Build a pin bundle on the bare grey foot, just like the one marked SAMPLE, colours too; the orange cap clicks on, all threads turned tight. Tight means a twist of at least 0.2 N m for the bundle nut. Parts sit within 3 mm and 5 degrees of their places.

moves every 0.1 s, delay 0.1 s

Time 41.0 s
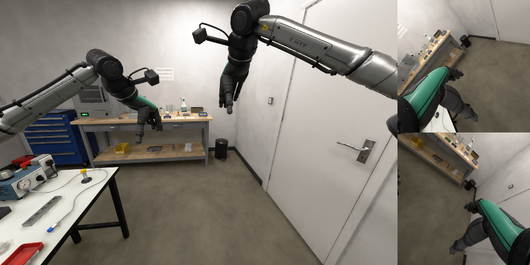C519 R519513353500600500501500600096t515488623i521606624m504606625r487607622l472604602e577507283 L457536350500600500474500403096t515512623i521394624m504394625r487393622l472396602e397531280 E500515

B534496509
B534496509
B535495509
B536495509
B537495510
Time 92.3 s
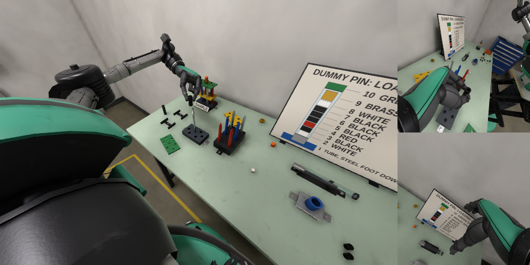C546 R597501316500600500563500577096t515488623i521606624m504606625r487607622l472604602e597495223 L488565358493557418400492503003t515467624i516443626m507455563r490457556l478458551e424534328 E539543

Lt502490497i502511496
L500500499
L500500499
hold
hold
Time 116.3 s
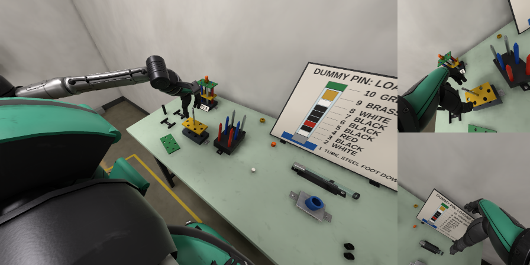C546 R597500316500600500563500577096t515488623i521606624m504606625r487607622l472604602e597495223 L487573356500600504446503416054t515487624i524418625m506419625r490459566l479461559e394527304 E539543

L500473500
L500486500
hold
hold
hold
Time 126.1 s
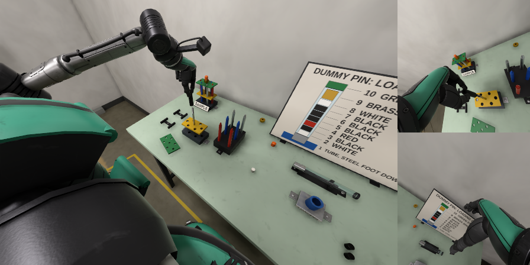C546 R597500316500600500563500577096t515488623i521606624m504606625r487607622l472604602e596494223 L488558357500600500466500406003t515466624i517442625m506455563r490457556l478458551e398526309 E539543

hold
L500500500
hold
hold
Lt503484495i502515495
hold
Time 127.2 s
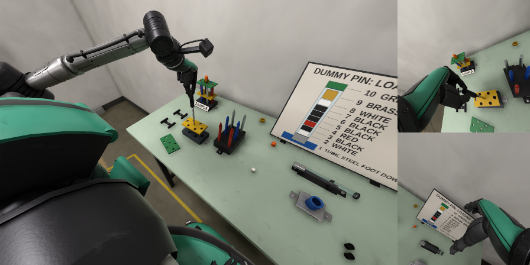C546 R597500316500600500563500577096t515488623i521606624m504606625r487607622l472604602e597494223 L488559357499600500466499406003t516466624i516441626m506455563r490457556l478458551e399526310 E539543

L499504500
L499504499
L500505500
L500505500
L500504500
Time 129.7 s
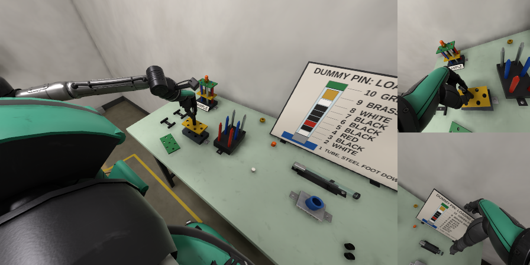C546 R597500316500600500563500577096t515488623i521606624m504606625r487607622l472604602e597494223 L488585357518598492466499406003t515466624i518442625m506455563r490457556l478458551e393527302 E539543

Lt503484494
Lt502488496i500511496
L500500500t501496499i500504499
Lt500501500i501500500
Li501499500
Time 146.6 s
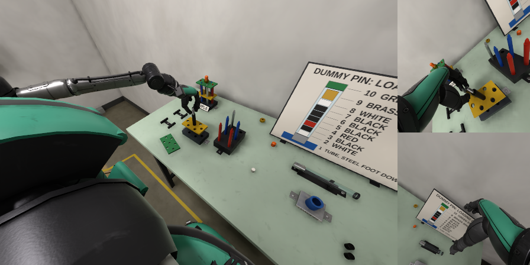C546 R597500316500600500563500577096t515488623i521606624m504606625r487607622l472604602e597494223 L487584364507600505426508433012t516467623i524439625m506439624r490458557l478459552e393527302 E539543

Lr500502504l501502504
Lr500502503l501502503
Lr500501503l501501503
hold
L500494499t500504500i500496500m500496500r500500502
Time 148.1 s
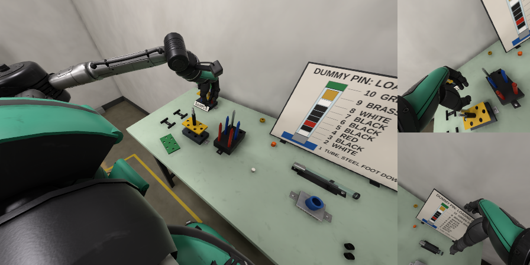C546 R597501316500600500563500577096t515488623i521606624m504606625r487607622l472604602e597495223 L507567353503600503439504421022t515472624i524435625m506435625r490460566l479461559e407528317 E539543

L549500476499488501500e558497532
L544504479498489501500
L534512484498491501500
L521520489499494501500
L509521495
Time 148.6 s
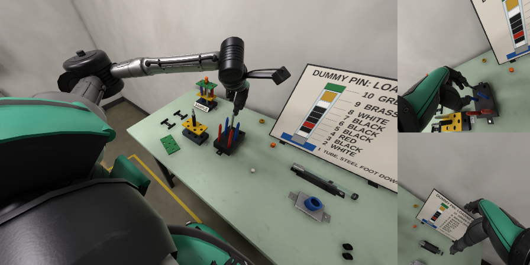C546 R598502316500600500563500577096t515488623i521606624m504606625r487607622l472604602e597495223 L531570343500600500456500410022t515472624i524435625m506435625r490460566l479461559e434528332 E539543

L501516499
hold
L499501500
hold
hold
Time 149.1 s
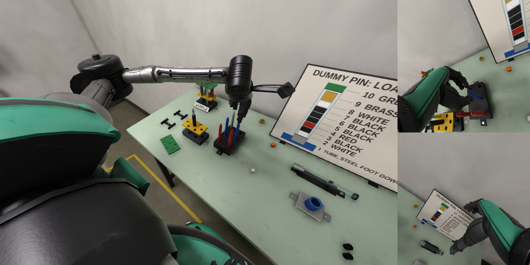C546 R598501316500600500563500577096t515488623i521606624m504606625r487607622l472604602e597495223 L533577341500600500458500409022t515472624i524435625m506435625r490460566l479461559e438531333 E539543

hold
hold
L499506499
L498512499
L499517499
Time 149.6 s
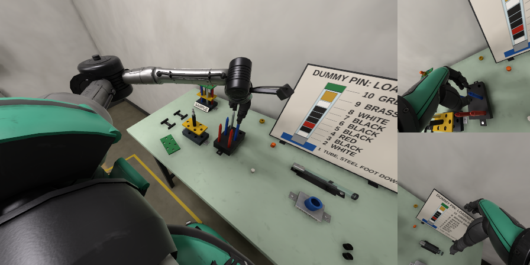C546 R598501316500600500563500577096t515488623i521606624m504606625r487607622l472604602e597495223 L533579341500600500458500409022t515472624i524435625m506435625r490460566l479461559e437531333 E539543

L500518500
L500516500
L499513500
L500507500
hold
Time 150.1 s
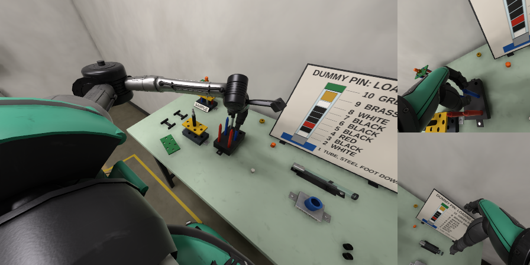C546 R598501316500600500563500577096t515488623i521606624m504606625r487607622l472604602e597495223 L532587341500600500458500409022t515472624i524435625m506435625r490460566l479461559e437534333 E539543

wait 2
Lt500495500i500505500m500505500
hold
Li500505500m500505500
Lt500496500i500505500m500505500
Li500505500m500505500
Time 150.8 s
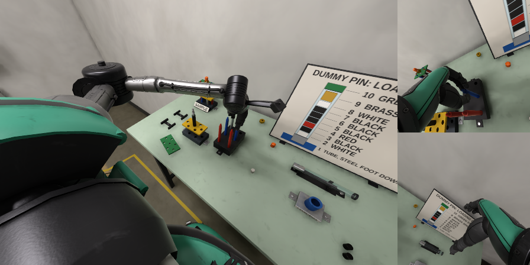C546 R598501316500600500563500577096t515488623i521606624m504606625r487607622l472604602e597495223 L533587341500600500458500409012t516467624i524440625m506440625r490460566l479461559e437534333 E539543

Lt499496500i499505500m500505500
Lt499496500i499505500m500505500
Lt500501500i500505500m500501500
Lt500496499i500502499m500502499
Lt501488496i499504498m500505497r500500498l500500498
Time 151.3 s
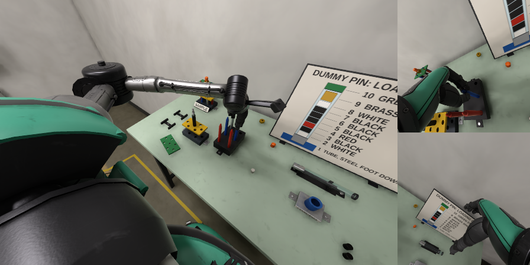C546 R598501316500600500563500577096t515488623i521606624m504606625r487607622l472604602e597495223 L533587341500600500458500409006t515466625i524446626m506445626r490460566l479461559e437534333 E539543

Lt502480493i498506497m500508496r500500497
Lt501485495i498505498m500507497l501500497
Li498507497m499508496r500500497
Lr500500497l501499498
Ll500500498
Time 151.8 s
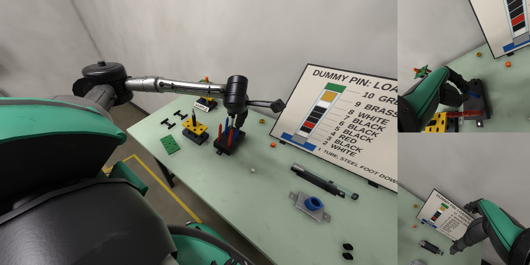C546 R598501316500600500563500577096t515488623i521606624m504606625r487607622l472604602e597495223 L533587341500600500458500409003t515463624i524446625m506445625r490460562l479461556e437534333 E539543

Lr500500497l500500498
hold
L500494499i499506498m500507497r500499497l500499498e501495501
L500484499e501492501
L499471500e499489501
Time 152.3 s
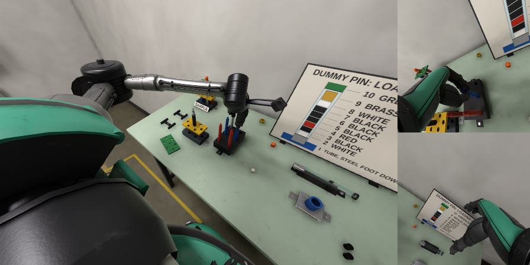C546 R597501316500600500563500577096t515488623i521606624m504606625r487607622l472604602e597495223 L532585341500600500458500409002t515463624i524446625m506445625r490459558l479460553e437533333 E539543

L500457500r499499498l500499498e499485501
L499451499e503483500
L500446499t501486495m500508496e505481500
L500446500t501485495i498507497r500498499
L498449500
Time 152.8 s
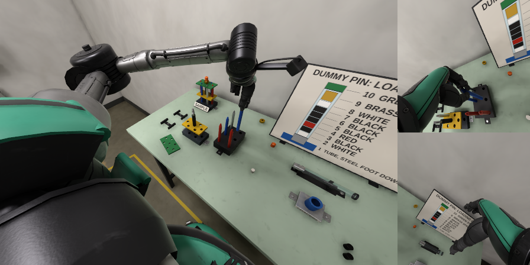C546 R597501316500600500563500577096t515488623i521606624m504606625r487607622l472604602e597495223 L532558341500600500458500409002t516463624i524446625m506445626r490458556l478459551e438524333 E539543

L492454503500501501500m499509496
L483464508500502501500
L471477513500503500500
L460489517500505500500
L452497519500506500500
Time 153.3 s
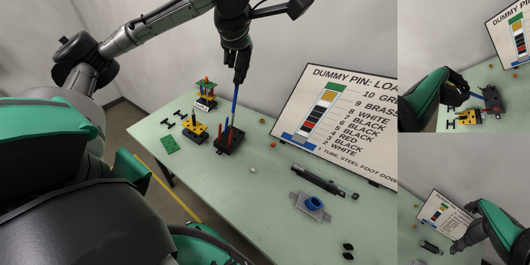C546 R597501316500600500563500577096t515488623i521606624m504606625r487607622l472604602e597495223 L523542345500600500455500411001t516462624i524447625m506445626r490457556l478459551e433520331 E539543

L450500521500506500500
L453502520500505500500t500484494i498508497m500509495
L458506518500504500500t500482493m500510495
L467517514500504500500
L479530509
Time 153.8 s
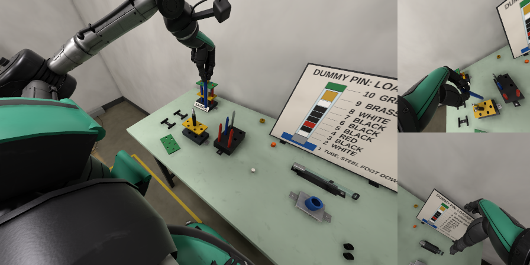C546 R597501316500600500563500577096t515488623i521606624m504606625r487607622l472604602e597495223 L498545356500600500446500416001t516462624i524447625m506445626r490457556l478459551e406525317 E539543

L489541504
L496546502500500501500
L500541500
L501530500500500500500
L500518500
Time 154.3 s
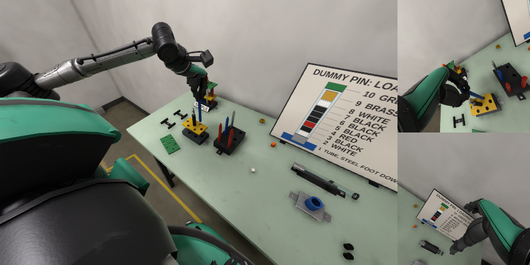C546 R597501316500600500563500577096t515488623i521606624m504606625r487607622l472604602e597495223 L495565357499600500445500417001t516462624i524447625m506445626r490457556l478459551e401527312 E539543

hold
L500501499
hold
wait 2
L500499500502500500500
L500498499503500499500
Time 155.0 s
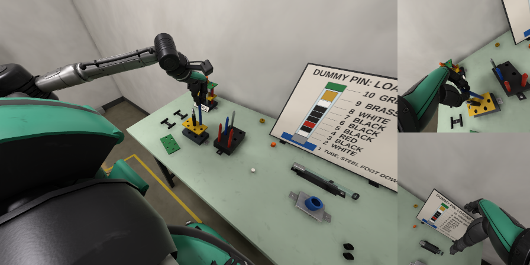C546 R597501316500600500563500577096t515488623i521606624m504606625r487607622l472604602e597495223 L495568357500600500445500416001t516462624i524447625m506445626r490457556l478459551e400527311 E539543

L499498498504500499500
L499499499503500500500
L500499500502500500500
hold
hold
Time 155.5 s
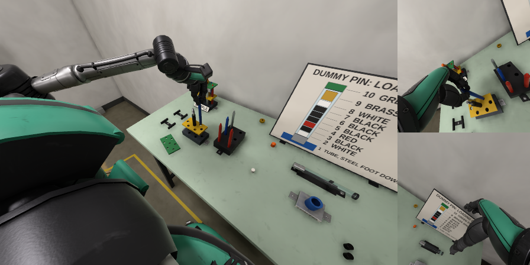C546 R597501316500600500563500577096t515488623i521606624m504606625r487607622l472604602e597495223 L495568357500600505445505417001t516462624i524447625m506445626r490457556l478459551e399527310 E539543

hold
Lt499482493m499511494
L499500499502500501500
L499500499504500501500
hold
hold
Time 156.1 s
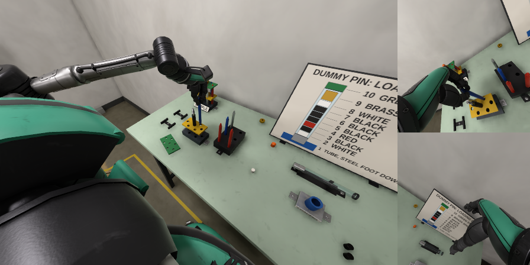C546 R597501316500600500563500577096t515488623i521606624m504606625r487607622l472604602e597495223 L495568357500600508445507417001t516462624i524447625m506445626r490457556l478459551e399527310 E539543

L500501500
L500503500
L500504499
L500505499
L500505500
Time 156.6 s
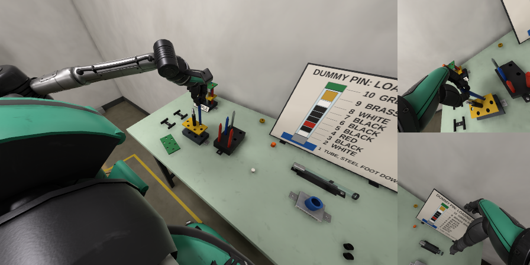C546 R597501316500600500563500577096t515488623i521606624m504606625r487607622l472604602e597495223 L495569357500600509445507417001t516462624i524447625m506445626r490457556l478459551e399527310 E539543

L500504500
L500504500
L500504500
hold
hold
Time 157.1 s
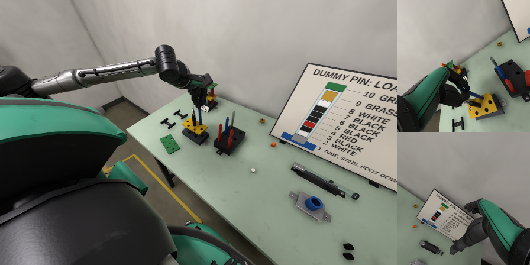C546 R597501316500600500563500577096t515488623i521606624m504606625r487607622l472604602e597495223 L495572357500600509445507417001t516462624i524447625m506445626r490457556l478459551e399527310 E539543

hold
hold
L500508499
L500516499e500504500
L500519499e500504500
L500518499e500503500
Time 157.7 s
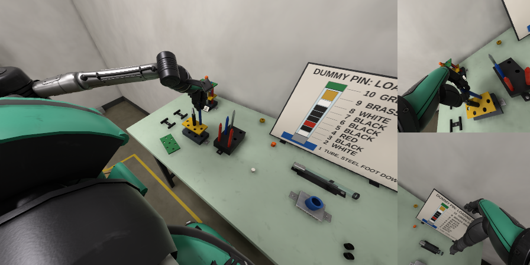C546 R597500316500600500563500577096t515488623i521606624m504606625r487607622l472604602e597494223 L495575357500600509445507417001t516462624i524447625m506445626r490457556l478459551e399527310 E539543

L500514500e500501500
L500512499
L500510499
L500508500
L500505500
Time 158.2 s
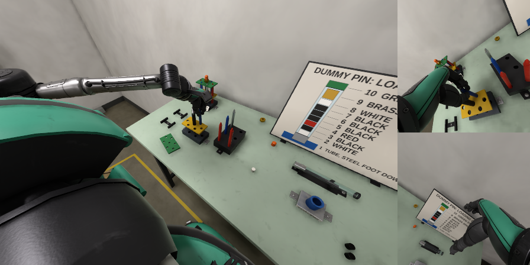C546 R597500316500600500563500577096t515488623i521606624m504606625r487607622l472604602e597494223 L495582356500600509445507417001t516462624i524447625m506445626r490457556l478459551e399528310 E539543

hold
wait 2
Lt499491497i499504499m500506497
L500500500t500499500i500501500m500501500
Lt500501500i500499500m500499500
Lt500501500i500498500m500499500
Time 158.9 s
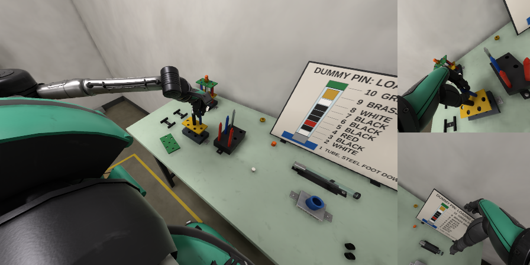C546 R597500316500600500563500577096t515488623i521606624m504606625r487607622l472604602e597494223 L495583356500600509445507417003t516463624i525446626m507445626r490457556l478459551e399528310 E539543

Lt500502499i500498499m500498499
Lt500503500i500497500m500497500
Lt500505500i500493500m500494499r500502504l500500502
Li499494500l500501503
Lt499501500m500497499r500502507l501502506
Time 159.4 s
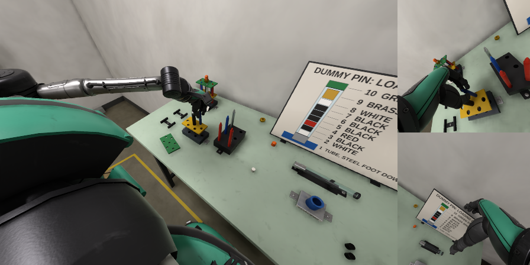C546 R597500316500600500563500577096t515488623i521606624m504606625r487607622l472604602e597494223 L495583357500600509445507417011t516467624i525442625m506440626r490457556l478459551e399528310 E539543

Li499499500r500500504
Lm500501500r500500504l500500503
Lr500500502l500500502
Lr500500502l500500502
Lr500500502
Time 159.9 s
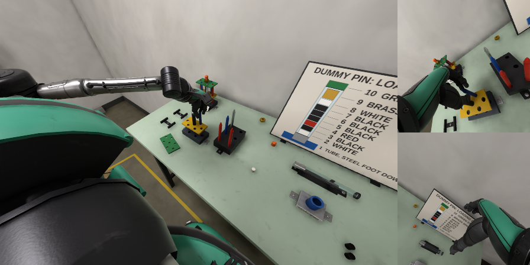C546 R597500316500600500563500577096t515488623i521606624m504606625r487607622l472604602e597494223 L495583357500600509445507417015t515468624i524438625m506438625r490459564l478460557e399528310 E539543

hold
Lr500501501
L500494500t500504500i500496500m500496500
L500483500
L502472499
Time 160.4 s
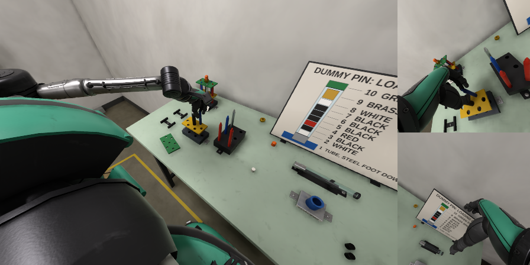C546 R597500316500600500563500577096t515488623i521606624m504606625r487607622l472604602e597494223 L495582356500600509445507417016t515469624i524437625m506438625r490460566l478461559e399528310 E539543

L505464498500498500500
L516466496499496500500
L531477493497492500500
L543489491495489499500
L550496490495487499500
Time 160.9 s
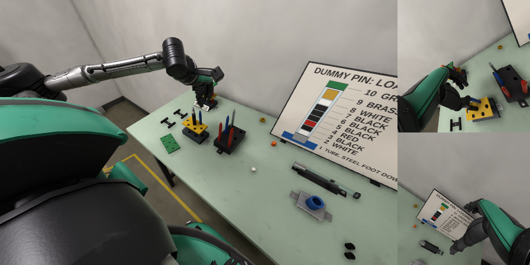C546 R597500316500600500563500577096t515488623i521606624m504606625r487607622l472604602e597494224 L502567355500600507450506413023t515472624i524434625m506434625r490460566l478461559e405528316 E539543

L548503489496488499500e556505533
L539512490497490499500
L524518494498494500500
L509521497499497500500
L501517499
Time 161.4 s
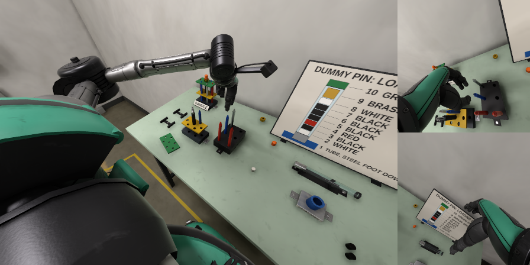C546 R597500315500600500563500577096t515488623i521606624m504606625r487607622l472604602e596494223 L523570349500600500468500405023t515472624i524434625m506434625r490460566l478461559e429531330 E539543

L499508500
hold
hold
hold
hold
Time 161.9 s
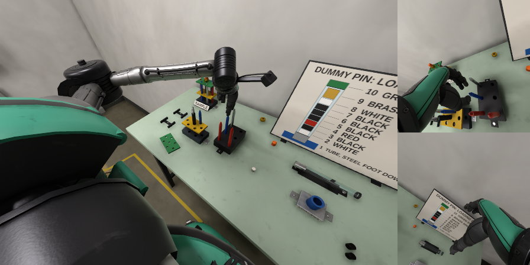C546 R597499315500600500563500577096t515488623i521606624m504606625r487607622l472604602e596494223 L523575349500600500469500405023t515472624i524434625m506434625r490460566l478461559e430532330 E539543

hold
L499506499
L498512498
L499517498
L500518499
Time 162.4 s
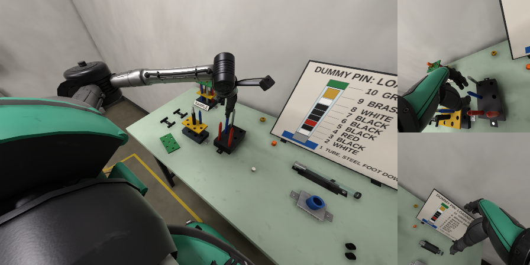C546 R597499315500600500563500577096t515488623i521606624m504606625r487607622l472604602e596494223 L523578349500600500469500405023t515472624i524434625m506434625r490460566l478461559e429533330 E539543

L500516499
L500513499
L500507500
L500502500
hold
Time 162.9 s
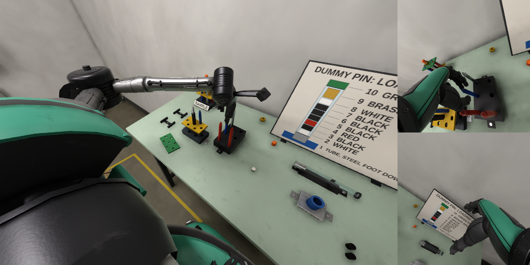C546 R597499315500600500563500577096t515488623i521606624m504606625r487607622l472604602e596494223 L523585349500600500468500405023t515472624i524434625m506434625r490460566l478461559e429536330 E539543

hold
Lt500495500i500504500m500505500
hold
Li500504500
Lt500496500i500505500m500505500
Lt500497500m500505500
Lt500496500i500505500m500505500
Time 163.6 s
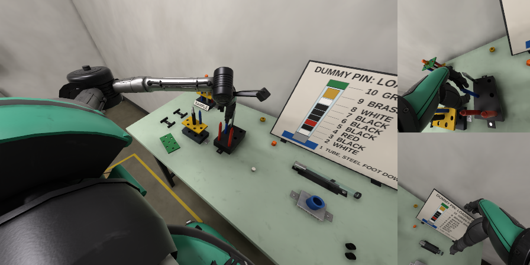C546 R597499315500600500563500577096t515488623i521606624m504606625r487607622l472604602e596494223 L523585349500600500468500405012t515467624i524439625m506440625r490460566l478461559e429536330 E539543

Lt500496500i500505500m500505500
Lt500501500i500505500m500500499
Li500506500m500499500
Lt500494498i499502499m500503499
Lt501485496i499503498m499507498r500500498l501500498
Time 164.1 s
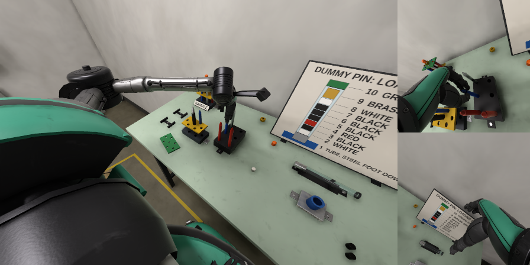C546 R597499315500600500563500577096t515488623i521606624m504606625r487607622l472604602e596494223 L523585349500600500468500405007t515466625i524446626m506443625r490460566l478461559e429536330 E539543

Lr500500497
Lt502486496i499504498m499507497l501500497
Li499506498m500509496r500500497
Lt500488496r500500497l500500498
Ll500500498
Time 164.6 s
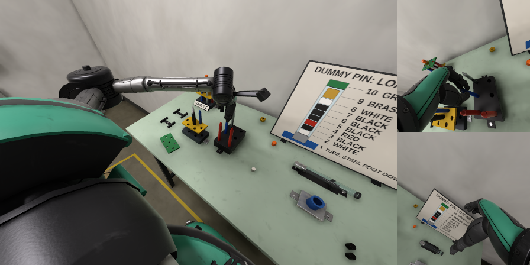C546 R597499315500600500563500577096t515488623i521606624m504606625r487607622l472604602e596494223 L523585349500600500468500405002t516462624i524445625m506444626r490460563l479460556e429536330 E539543

Lr500500497l500500498
L500494500
L500484500t499487495r500499497l500499498
L500470499
L500457499t499486495l500499498
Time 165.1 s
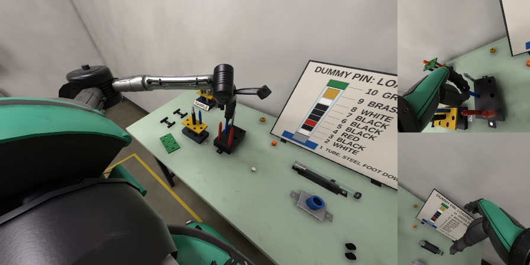C546 R597499315500600500563500577096t515488623i521606624m504606625r487607622l472604602e596494223 L523582349500600500468500405002t516462624i524446625m506444626r490460559l479460553e429535330 E539543

L500449499i498506497m499509495r500499498e503483502
L500446500t499485494i498507497m499510495l500499499e506481503
L499446500t499484494r499499499e508483503
L498448500t499483493i498507497m500511494r499498499e508484502
L491453502500498500500t499483493
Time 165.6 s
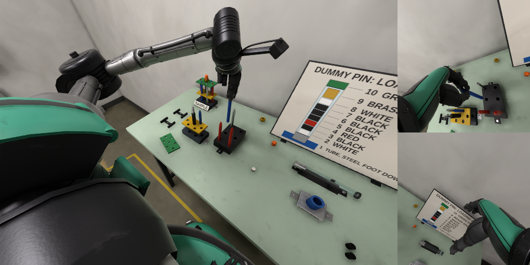C546 R597500315500600500563500577096t515488623i521606624m504606625r487607622l472604602e596494224 L523556349500600500469500405001t516462624i524446625m506444625r490458556l478459551e431527331 E539543

L480465503500495500500
L467480505500491500500
L456490507500488500500
L448497509500486501500
L446500509500486501500
